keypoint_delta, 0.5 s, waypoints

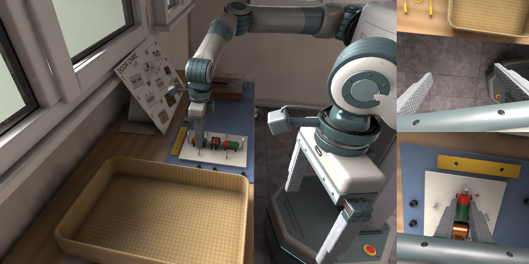R 2 558 700, 0 100 0, 19 0 98, 25. L 185 376 258, 0 100 0, -6 0 100, 128. Base. Camera 1351, 0 60 80, 100 0 0

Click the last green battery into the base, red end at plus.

R500506500497500484503500514 L500500501 B500500500
